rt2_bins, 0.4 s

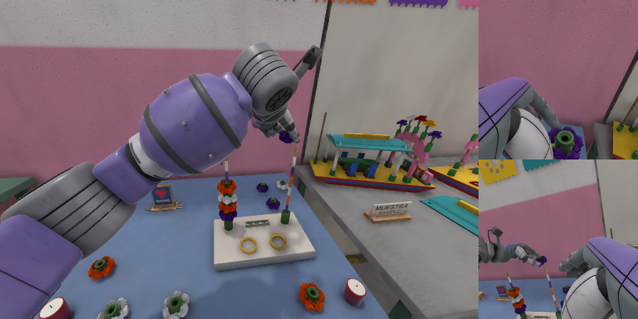R 311 -366 409, 17 76 -63, 98 -5 21, 96, tips 15 -12 123, 21 106 124, 4 106 125, -13 107 122. L 612 -173 317, 25 -66 -71, -94 -34 -2, 26, tips 15 -18 124, 16 -73 125, 7 -44 65, -10 -42 58. Base. Head -6 26. Camera 212 -10 448, 90 -9 -43, -10 -99 0

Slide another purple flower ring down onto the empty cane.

0 128 128 128 128 128 128 0 128 128 128 128 128 128 128 128 128 128 128 128 121 116 129 128 128 130 225 128 128 128 128 128 128 128 128 128 128 128 128 128 128 128 128 128
